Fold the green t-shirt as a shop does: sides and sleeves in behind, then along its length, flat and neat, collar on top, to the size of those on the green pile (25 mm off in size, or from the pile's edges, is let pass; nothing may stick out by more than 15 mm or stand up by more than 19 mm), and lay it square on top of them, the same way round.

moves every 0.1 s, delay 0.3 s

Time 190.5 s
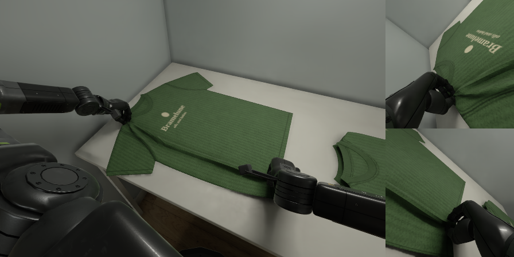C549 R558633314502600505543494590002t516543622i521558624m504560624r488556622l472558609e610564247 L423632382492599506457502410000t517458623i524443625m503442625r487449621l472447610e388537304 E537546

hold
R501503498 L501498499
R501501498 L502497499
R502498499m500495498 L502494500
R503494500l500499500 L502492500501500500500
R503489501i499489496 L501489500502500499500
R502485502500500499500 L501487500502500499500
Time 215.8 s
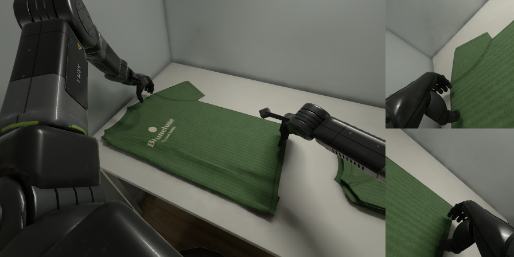C549 R577626352502600503543496590056t515511625i521582626m504583626r487583622l473585609e599563257 L441626417493599507457503410056t515488625i521418625m504418626r487417622l473415609e439524338 E537546

R500506499501501500500 L502506498
R501506499 L502506498
R501505499 L501504498
R501503499 L501502499
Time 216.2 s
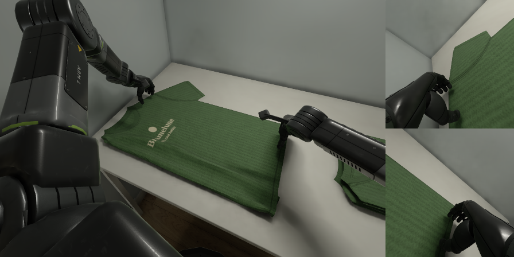C549 R577629352502600504543496590056t515511625i521582626m504583626r487583622l473585609e599565257 L442629417493599507457503410056t515488625i521418625m504418626r487417622l473415609e438526339 E537546

R500501499 L500500499
hold
hold
hold
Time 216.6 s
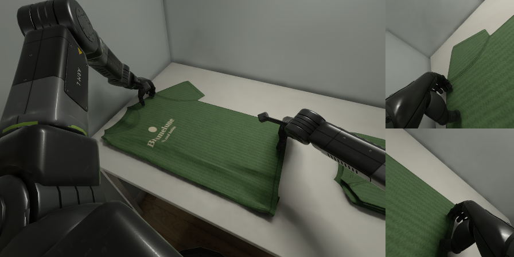C549 R577631353502600504544496590056t515511625i521582626m504583626r487583622l473585609e599566257 L442631417493599507457503410056t515488625i521418625m504418626r487417622l473415609e437527339 E537546

R500500499 L500500498
R501501499 L500501498
R500503499 L500503499
R500503498 L500503499
R500504498 L500503499
R501503499 L500503499
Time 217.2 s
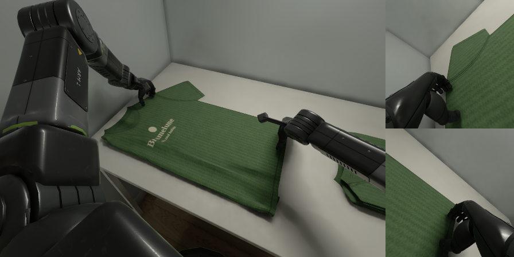C549 R577632353502600504544496590056t515511625i521582626m504583626r487583622l473585609e598567257 L442632417493599507457503410056t515488625i521418625m504418626r487417622l473415609e437528339 E537546

R501504499 L500504498
hold
Rt500499500 L499503499
hold
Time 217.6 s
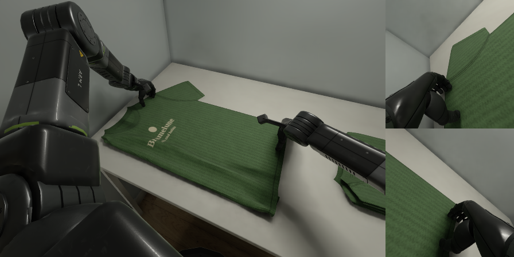C549 R577633353501600504544496590056t515512624i521582626m504583626r487583622l473585609e598568258 L442633418493599507457503410056t515489624i521418625m504418626r487417622l473415609e438529340 E537546

R500504499 Lt502501500
L499503499
hold
hold
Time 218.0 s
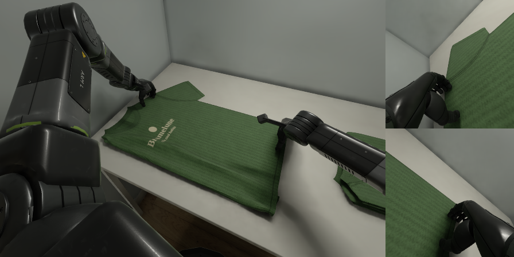C549 R577633353501600504544496590056t515511624i521582626m504583626r487583622l473585609e598568258 L442633418492599507457503410056t514489624i521418625m504418626r487417622l473415609e438529341 E537546

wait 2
Lt502500501
hold
R501504499500500500500 L499503499500500501500
R501504499499500500500t501504500i500499499m500499499r500496500l500496500 Lt501496500i500502500m500501500r500505500l500505500
Rt501514499i500494499m500496499r500494500l500494500 Lt501487499i500507500m500504499r500506500l500507500
Rt501524497i500489499m500493499 Lt501477497i500512499m500506499
Rt502525496i500488499m500493499r500496500l500496500 Lt502475496i500513499m500507499r500504500l500504500
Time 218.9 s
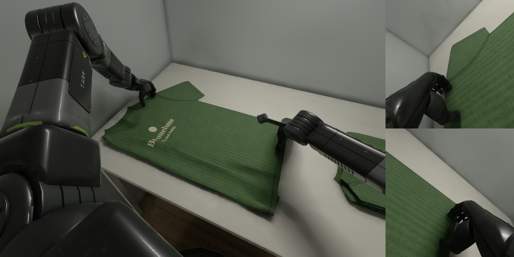C549 R577633353501600503544497590057t515511624i521582626m504583626r487583622l473585609e597568258 L442633418492599506457502410056t515489625i521418625m504418626r487417622l473415609e440529341 E537546

Rt501519496i500489499m500492499r500495500l500495500 Lt502481496i500511498m500508499r500506500l500505500
Rt500506499m500493500r500492500l500492500 Lt501493498i500507499m500507499r500508500l500508500
R500502498t499498501i500497500r500492500l500492500 Lt500502501i500504500m500506500r500508500l500508500
Rt499494503m500497501r500493500l500494500 L499502497t499506502i500501501m500503501r500506500l500506500
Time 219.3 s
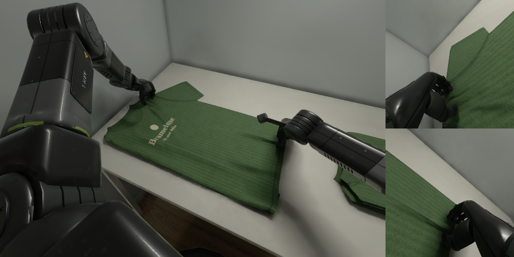C549 R577633353501600502544497590026t516533621i521572625m504576624r488576622l473578610e597568258 L442633418492599507457502410026t516468622i521429624m504424624r487424622l473422609e439530341 E537546

R500503497t499494502m500498501r500495500l500495500 Lt499507502i500499501r500504500l500504500
R500504498t499494502i500500501 L499503497t499505502i500500501m500501501r500504500l500504500
Rr500498500l500497500 L499504497t499505502
Rt499494502r500498500 Li500499501
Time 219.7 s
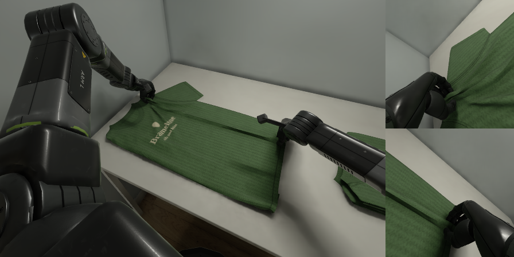C549 R578633353501600503544496590020t516534622i521568624m504570624r488567622l473570610e597568258 L442633418492599507457503410020t516467622i521433624m504431625r487433622l473431609e438530340 E537546

Rt499493501i500502500r500499500l500500499 Lt500505502r500500499l500500501
Rt499490502i500504501m500503501r500505500l500505500 Lt500509501i500495500m500497500r500495500l500495501
Rt499486502i500507501m500506501r500511500l500511500 Lt500512501i500492500m500493500r500489500l500489500
Rt500486502i500508501m500507501r500511500l500511500 Lt500514501i500491501m500493500r500489500l500489500
Rt500485502i500507500m500507500r500508500 L498504498t500514501i500492501r500492500
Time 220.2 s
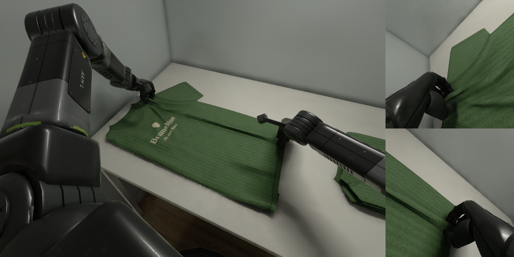C549 R578633354501600503544496590021t516532622i521568625m504569625r488564622l473566609e597568259 L442633418492599507457503410021t515469623i521433625m504432625r487436621l472434609e438530341 E537546

Rt500485502i500506500m500505500 Lt501513502i500494501
R500505498t500486501m500504500 Lt501511501i501495500
Rt500486501i500501500 L499504497t502509501
R499505497t500488501i500499500m500499500 L499504497t502508501
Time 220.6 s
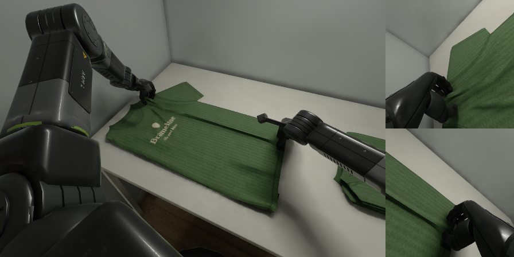C549 R578633354501600503544497590036t515525623i521575626m504575625r487576622l472578609e597568259 L442633418492599507457503410039t514479623i521425625m504424625r487424622l472422610e439530341 E537546

R499504497t500489501
Rt500498501m501500500r500497500l500497500 Lt501501500i500501500r500502500l500502500
Rt501512499i500495499m500498500r500495500l500496500 Lt502490499i499505500m500503499r500505500l500504500
R500504498t501523496i500490498m500496499 L498503498t502479497i499510499m500505499
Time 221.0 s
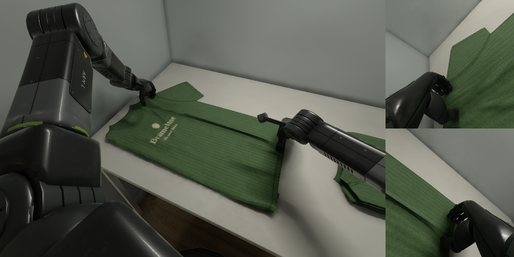C549 R577633354501600503544497590047t515516624i521577626m504577625r487577622l472578609e597568258 L442633418492599507457503410046t514484624i521421625m504424625r487424622l472422610e439529341 E537546

Rt502529493i500487497m500493498 L499503498t503473494i499513498m501507498
Rt502524493i500488497m500492498r500497500l500496500 Lt503477494i500513498m501507499r500503500l500503500
Rt501511497i500492499m500493499r500495500l500494500 Lt501488497m500507499r500505500l500506500
R500502498t500499502i500497501m500496501r500494500l500494500 L498502497t500500501i500504500m500505500r500506500l500507500
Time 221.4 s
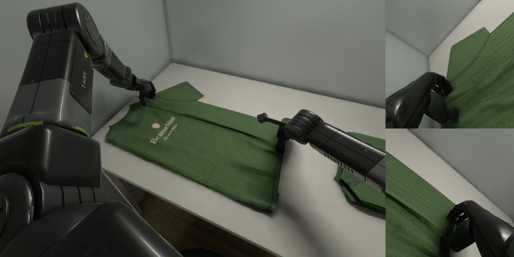C549 R577633353501600502544498590029t515528623i521570624m504574625r487572622l472575609e597568259 L442633418491599507457502410030t515472623i521427625m504428625r487428622l472426610e439530341 E537546

Rt499493503i500500501r500495500l500495500 L498503497t499506503i500500501m500503501r500506500l500506500
R500503498t499492503i500501501r500495500l500496500 Lt499508503r500505500l500505500
R500504498t499493503r500496500l500496500 Lt499507503i500499501r500504500
Rt499494502i500502501m500500501 Lt499506502r500503500l500503500
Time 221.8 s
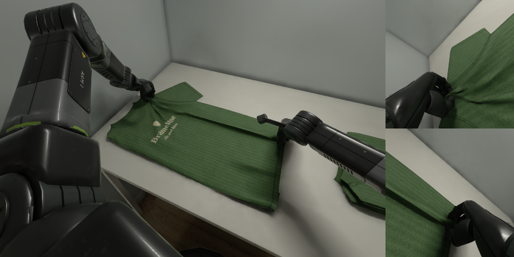C549 R577634353501600503544497590008t517542620i521562624m504567624r488567622l472569609e597568258 L442633418492599507457503410008t517458620i521436624m504435624r487433622l472432610e438530340 E537546

R500505498t499494502 L499504498i500498501r500502500
Rr500499500l500499500 Lt500504501r500502500l500502500
Rt499494502i500502501 Lt500504501
Rt500493502 Lt500504501
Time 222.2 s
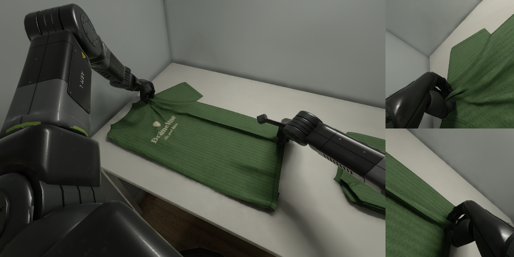C549 R578633354501600503544496590013t516536622i521563624m504566624r488562622l472564609e597568258 L442633418492599508457503410014t515465623i520437624m504436625r487439622l472437610e438530341 E537546

Ri500502501 Lt500504501i501497501
Rr500499500 Lt500504501
Rt500496502i500501501 Lt500502501i500498501
R500505498t500504500i500497500m500498500 Lt501495499i500502500m500503500
Rt501512496i500493498m500495499l500499500 L499504497t502486496i500506499m500505499
R500504498t502517494i500490497m500493499r500499500l500498500 Lt502481493i500509497m500506498
Rt502515494i500491497m500494499r500498500l500497500 Lt502484494i500509497m500505498r500501500l501501500
Rt501512495i500491497m500496499 Lt501487495i500508498m500505499r500502500l501502500
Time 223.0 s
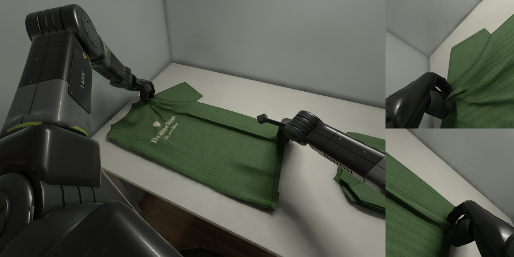C549 R578633354501600503544496590009t516539622i521561624m504565624r488561622l472564609e597568259 L442633418492599508457503410010t516463622i521438624m504438624r487440622l472438610e438530341 E537546

Rt501513495m500496499r500498500 L499502497
Lm500505499
Rt501514494i499490497m500496499l500499500 L499503497t501486494i499510497m500506498r500502500l500502500
R500504498r500499500
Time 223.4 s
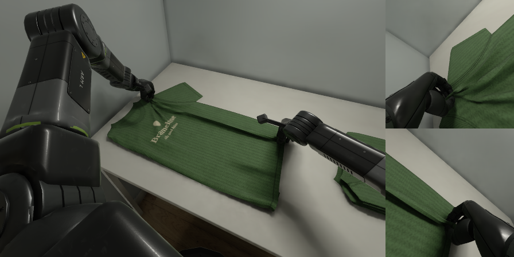C549 R578633353501600503544496590002t516543621i521559624m504560624r488559622l472561609e597568258 L442633418492599507457503410002t517457621i521440624m504441624r487442622l473439610e438530340 E537546

Ri499489497m500496499l501498500
Rr500498500 Lt501485494m500506498r500501500l500501500
R500504498t502515494m500496499 L498504498
Rl500499500 Li500510497r500501500
R500504498i500488496 Li500511497r500501500l500501500
Rt502516493m500495498r500499500l500499500 Lt501484493m501506498
L499503497m501507498r500501500
Ll500501500
Li499512496r500501500
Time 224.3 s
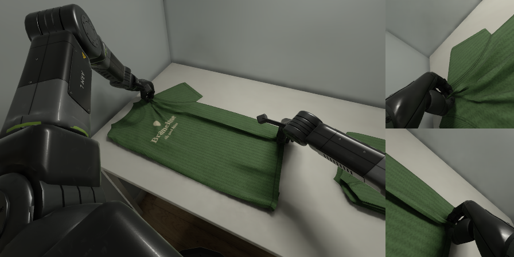C549 R578633354501600503544496590002t516543622i521559625m504559624r487556622l473558609e597568258 L442633418492599508457504410001t516458622i521441624m504442625r487444622l473442610e438530341 E537546

Lm500507497
Rr500499500 Lr500501500l500501500
Lt502483492
Li500512496
R500502498 L498503498
R500500498 L498501498
R500498498i499487496 L498498497
R500494498499499501500 L498494497
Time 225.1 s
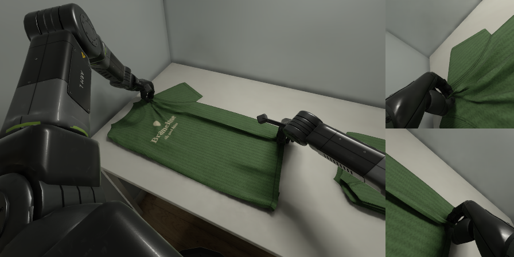C549 R578633354501600503544496590001t516543622i521559625m504559624r487556622l473557609e597568258 L442633418492599508457503410001t516458622i520441624m504442625r487446622l473444610e438530341 E537546

R500489497l500499500 L498490497499500500500t501482492m500507497
R501485496t502517493m500495499r500499499 L500486496
R501484495 L500484495r500501500l500501500
R500484495i499487495 L499483495
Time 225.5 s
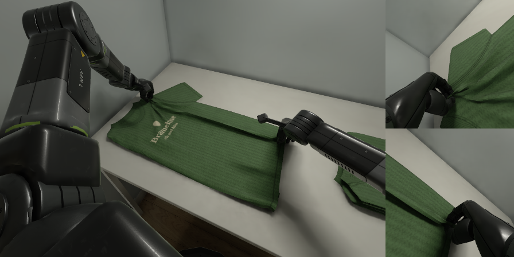C549 R577632353501600502543498590001t516542622i521559625m504559624r487555622l473557609e598567257 L442632417492599507457503410001t516458622i521441625m504443625r487446622l473444610e438528339 E537546

R499484495t502518492i499486495m501494498r500499500l500499500 L498484495
R499483495 L498484494
R499484493l500499500 L498484494
R498484492501500499500t502519492i500485495r500499500 L497484492
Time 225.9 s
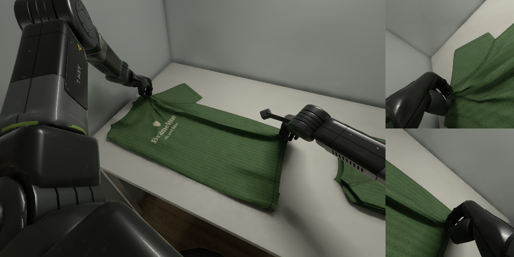C549 R577626351501600502543498590001t516542622i520559625m504558625r487555621l473556609e600564256 L441626416492599506457502410001t516458622i521441625m504443625r487447622l472445610e438522338 E537546

R497484491e505490498 L497484492501500500500
R498484491r500499500l500499500e505489497 L496484491
R498485490m500494497r500499500 L495484490
R497484490i499484494 L496483490
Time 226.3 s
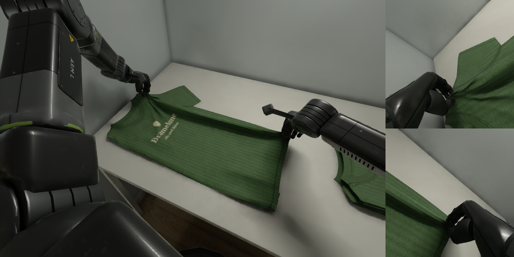C549 R577620349501600503543497590001t516542622i521559626m504558625r487554621l473555609e603561255 L440620414492599506457502410001t516458622i521441625m504443625r487447622l472445610e437517335 E537546

R496484489t502520491r500499500 L496483489
R496484488 L496483488
R496486488 L495485489
R496487489 L495487490
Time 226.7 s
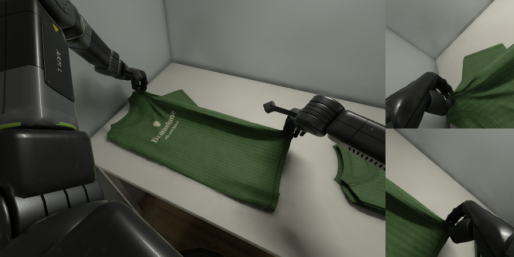C549 R575614346502600503543496590001t516542623i521559626m504558625r487553622l473555609e605557253 L439614411492599507457503410001t516458622i521441625m504443625r487447622l472445610e435511332 E537546

R497490491 L496489491
R498492493 L497491493501500500500
R499495495501500500500 L499494496
hold
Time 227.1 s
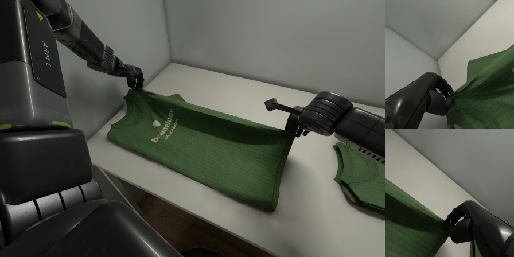C549 R574609342501600503543496590001t516542623i521559626m504558625r487553622l473555609e607555251 L437609407492599507457503410001t516458622i521441625m504443625r487447622l472445610e434506328 E537546

hold
hold
hold
hold
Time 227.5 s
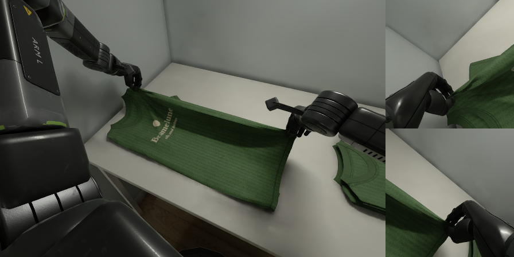C549 R573607340502600504543496590001t516542623i521559626m504558625r487553622l473555609e608555250 L436608406492599508457504410001t516458622i521441625m504443625r487447622l472445610e432505327 E537546

L500498498
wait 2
R500496497 L500496497
R499494496499500500500 L499493496
R499490493 L497490493499500500500
R498488491499500500500 L496488492
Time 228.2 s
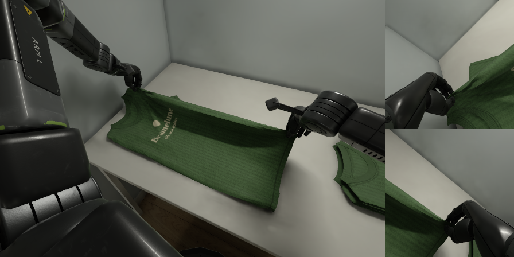C549 R573608340501600504543496590001t516542623i521559626m504558625r487553622l473555609e608555250 L436608406492599508457504410001t516458622i521441625m504443625r487447622l472445610e432504327 E537546

R498486489499500501500e503489497 L496485490499500500500e503490493
R496484487498500501500 L495483488499500501500e500488490
R496483486 L494482486498500501500e499487489
R495483486498500500500 L494483486498500501500e499487489
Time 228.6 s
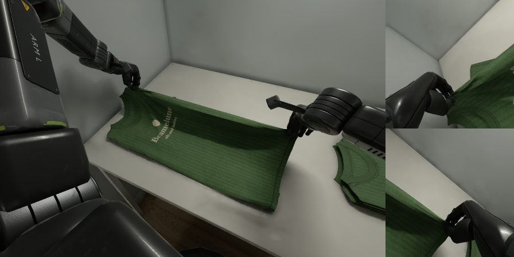C549 R573604338501600503543497590001t516542623i521559626m504558625r487553622l473555609e609552249 L435604403492599507457503410001t516458622i521441625m504443625r487447622l472445610e433501325 E537546

R496484486498500501500 L494484486498500501500e498488489
R495484485498500501500 L494484486e498489488
R495485485 L494484486498500501500e498489488
R494485485498500501500 L493484486e498489487
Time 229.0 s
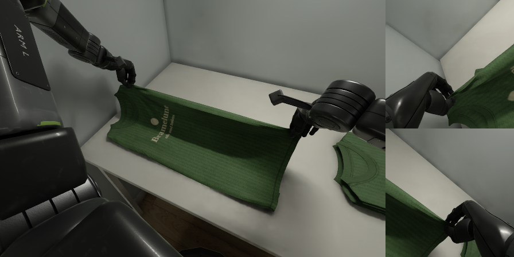C549 R571598333500600500543500590001t516542623i521559626m504558625r487553622l473555609e611548248 L433598399491600505457500410001t516458622i521441625m504443625r487447622l472445610e433495320 E537546

R494484485498500501500 L493484486498500501500e498490487
R494486485498500501500 L493485485498500501500e498490487
R494486485498500501500 L494485485498500501500e499490488
R494485485497500501500 L493485484497500501500e500490488
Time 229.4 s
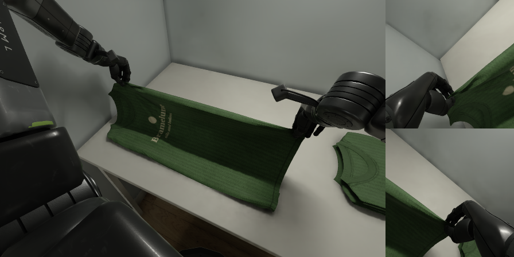C549 R568592327499600498543502590001t517542623i521559626m504558625r487553622l473555609e612544246 L430592393490599502457498410001t516458622i521441625m504443625r487447622l472445610e431490314 E537546

R494485484497500501500 L493485484497500501500e500491488
R493486484497500501500 L493486484497500501500e496492486
R493487483497500501500 L493487484497500502500e490493484
R493488483497500502500 L492487483497500502500e486494482
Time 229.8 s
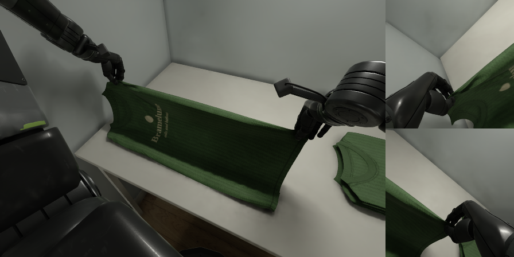C549 R566586322498600495543506590001t516542623i521559626m504558625r487553622l473555609e613541245 L427586387489599499457494410001t516458622i521441625m504443625r487447622l472445610e431486308 E537546

R493489483497500502500 L492488483e486495482
R493491483497500501500 L493490483497500501500e486497483
R493492482497500501500r500499500 L493492482497500502500e487498484
R493493482497500502500m500493498 L492493482497500502500e487499484
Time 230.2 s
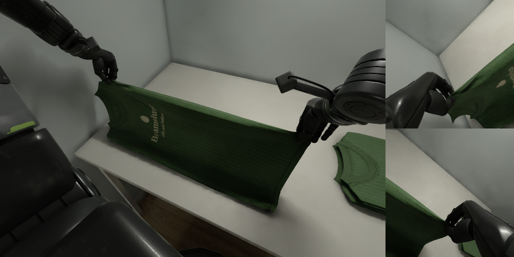C549 R563582315496599491543510590001t516542623i521559626m504557625r487553622l473555609e613538243 L424582381487599495457490410001t516458622i521441625m504443625r487447622l472445610e426483301 E537546

R492494482497500502500 L492494482497500502500e487499484
R492494482496500501500l500499500 L492494482496500502500e486500484
R492494482496500501500 L492494482496500502500e486501484
R492495481497500502500 L492495482496500501500i500513496e486502484
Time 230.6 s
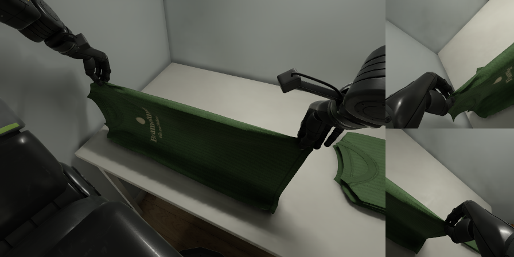C549 R559579308494599487542515589001t516542623i521559626m504557625r487552622l473555609e614536242 L421579374485599491458486411001t516458622i521441625m504443625r487447622l472445610e421482294 E537546

R492496481497500502500r500499500 L492495481497500501500e487502483
R492497481496500502500 L492495481497500502500e486503483
R494498483t502521490 L493496483497500502500t501481492m501507497e488503485
R495498485497500501500 L494498486r500501500l500501500e489503488
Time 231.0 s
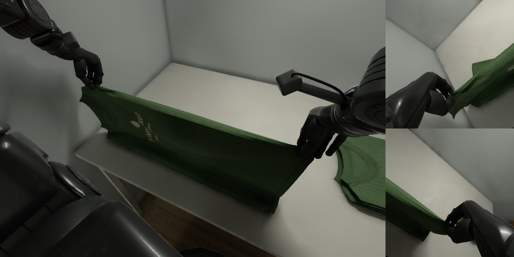C549 R556577301492598482542519589001t516542623i521558626m504557625r487552622l472554609e614535241 L417577367483598486458480411001t517458622i521441625m504443625r487447622l472445610e416483287 E537546

R496499489 L495499489498500501500e492503491
R497499492498500501500 L497498492t501480491i499513495m500508497e494502494
Le497502497
R501499498
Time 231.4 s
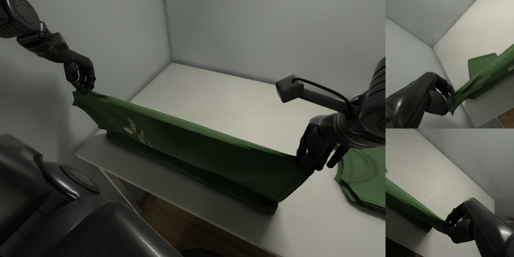C549 R553576295490597478542524588001t516542623i521558626m504557625r487551622l472554609e614534241 L414576361482597483458477412000t517458623i522441625m504444625r487447622l472445610e411484282 E537546

L501499499
Lr500501500
hold
hold
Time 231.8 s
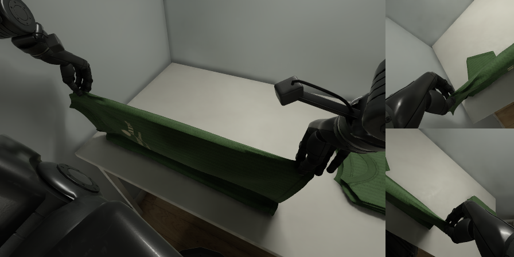C549 R552576293490597477542525587001t516542623i521558626m504557625r487551622l472554609e614534241 L413576359481597482458476412000t517458623i522441625m504444625r487448622l472446610e411484281 E537546

hold
L501499500
R502500500 L502499501
hold
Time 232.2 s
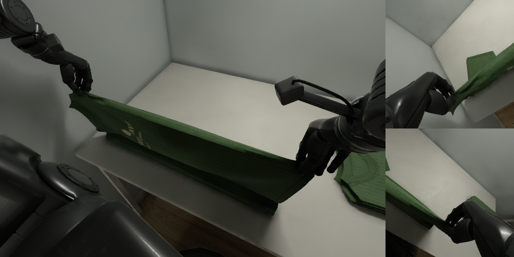C549 R552576293490597477542525587001t516542623i521558626m504557625r487551622l472554609e614534241 L413576359481597482458476412000t517458623i522441625m504444625r487449622l472446610e411484280 E537546

R502500500
hold
hold
hold
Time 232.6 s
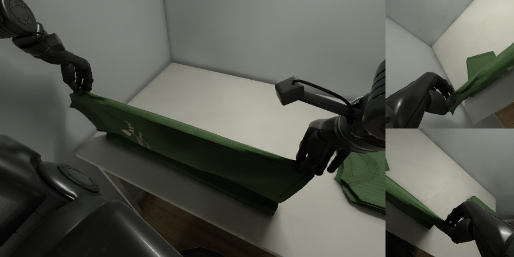C549 R552576293490597477542525587001t516542623i521558626m504557625r487551622l472554609e614534241 L414576359481597482458476412000t517458623i522441625m504444625r487449622l472446610e411484281 E537546

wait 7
R501502500 L501501499
R500504500 L501504499
R500508500 L501508500499500501500
R500510500 L501510501
R501513501501500500500 L502512502
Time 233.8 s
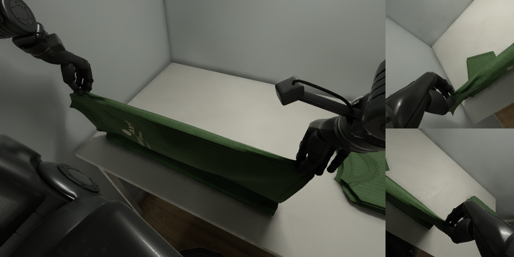C549 R552577293490597477542525587001t516542623i521558626m504557625r487551622l472554609e614535241 L414577359481597482458476412000t517458623i522441625m504444625r487449622l472446610e411484281 E537546

R502513503 L502513502
R504513506 L504512506
R506512509 L505511509
R507511511 L507510512
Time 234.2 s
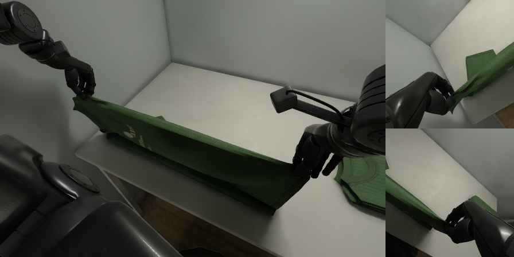C549 R552581294490597478542525587001t516542623i521558626m504557625r487551622l472554609e615538242 L414581360480596481459475413000t517458623i522441625m504444625r487449622l472446610e411485285 E537546

R507510512 L507510512
R507509513 L507509512
R508508513 L507508513
R508507513 L507506513
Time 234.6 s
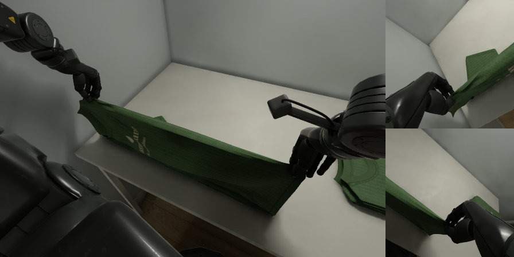C549 R554586298490597478542524588001t516542623i521558626m504557625r487551622l472554609e615541242 L416586364480596481459475413000t517458623i522441625m504444625r487449622l472446610e412487291 E537546

R508507513 L508506513
R507507513 L508506513
R507506514 L508506514501501500500
R507505514 L507505514
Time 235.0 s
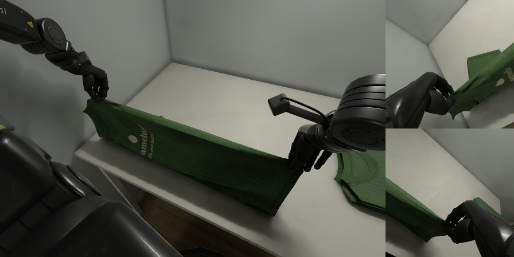C549 R556590303490597478542524588001t516542623i521558626m504557625r487551622l472554609e614543243 L418590368480596481459475413000t517458623i522441625m504444625r487449622l472446610e413489296 E537546

R508505514 L507504514
R508504514 L508504514
R508504514 L508504514501500500500
R507504515 L508503514
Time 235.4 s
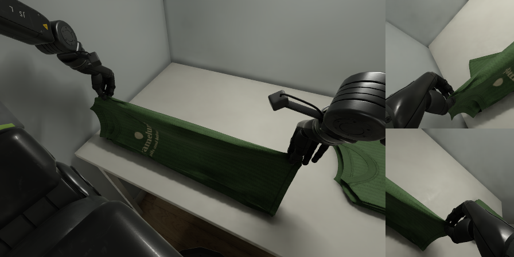C549 R559593309490597478542525588001t516542623i521558626m504557625r487551622l472554609e613545245 L421593375480596482458475413000t517458623i522441625m504444625r487449622l472446610e415492303 E537546

R507504514 L507503514501500499500e499510511
R507503514 L507503513501500499500e498510511
R507503513 L507504513e500509511
R507504513 L507504513502500500500
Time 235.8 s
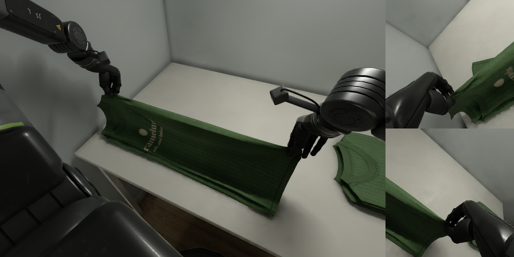C549 R562595316489597478542525587001t516542623i521558626m504557625r487551622l472554609e611547247 L424595381480596483458476413000t517458623i522441625m504444625r487449622l472446610e416495309 E537546

R507506512 L507505512
R507507512 L507505512
R506507511 L506506511
R506508511 L505508510501500499500
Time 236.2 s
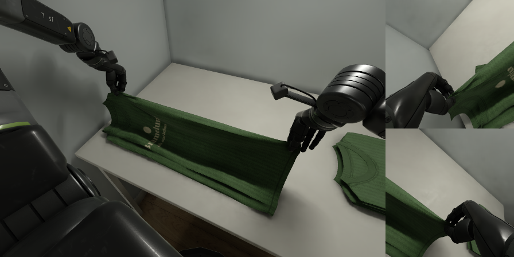C549 R565597322490597478542525587001t516542623i521558626m504557625r487551622l472554609e610548249 L427597387481597484458477412000t517458623i522441625m504444625r487449622l472446610e417498313 E537546

R506509510 L506509510
R506510510e496503505 L506510510
R505511510e496503504 L506510510
R505511510 L505511509
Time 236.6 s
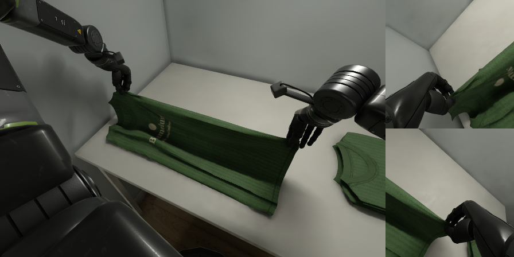C549 R567600326490597478542525587001t516542623i521558626m504557625r487551622l472554609e608549250 L429600391481597484458478412000t517458623i522441625m504444625r487449622l472446610e418501317 E537546

R505511509 L505511509501500500500
R506512509 L505511509
R506511509 L505510510
R506511509 L505510509501500499500
